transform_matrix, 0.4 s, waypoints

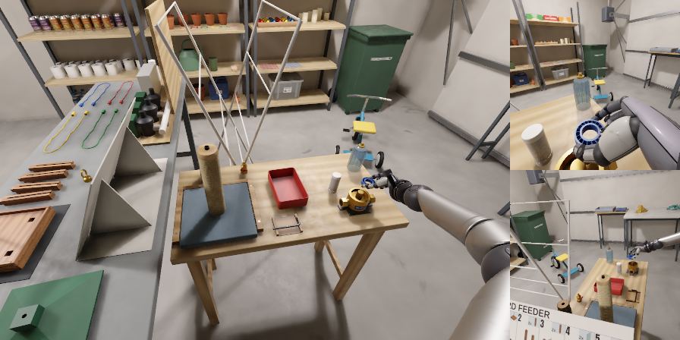R 575 -557 100, 66 38 -64, 50 -87 0, 26, tips 13 12 104, 13 63 105, 6 37 54, -8 36 48. Base. Camera 132 -26 652, 73 -21 -66, -28 -96 0
matrix: 0.555 0.501 0.664 0.575 0.323 -0.866 0.383 -0.557 0.766 0.002 -0.643 0.100; gripper: 0.026; thumb: 0.013 0.012 0.104; index: 0.013 0.063 0.105; middle: 0.006 0.037 0.054; ring: -0.008 0.036 0.048
base: 0.000 0.000 0.000

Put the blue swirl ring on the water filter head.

matrix: 0.557 0.499 0.664 0.573 0.323 -0.867 0.380 -0.549 0.765 0.002 -0.644 0.100; gripper: 0.011; thumb: 0.014 0.020 0.103; index: 0.013 0.056 0.104; ring: -0.008 0.036 0.047
